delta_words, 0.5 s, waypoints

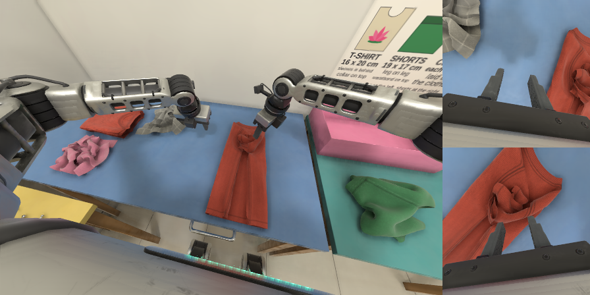R 149 403 391, -12 98 14, 71 -2 70, 42. L -86 402 421, 8 93 36, 98 0 -21, 45. Base. Head 12 52. Camera 1276, 0 79 62, 100 0 0

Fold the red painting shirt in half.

R left 40 down 8 away 19 tipnear 2 ccw 18 tipright 1 L right 0 B500500500
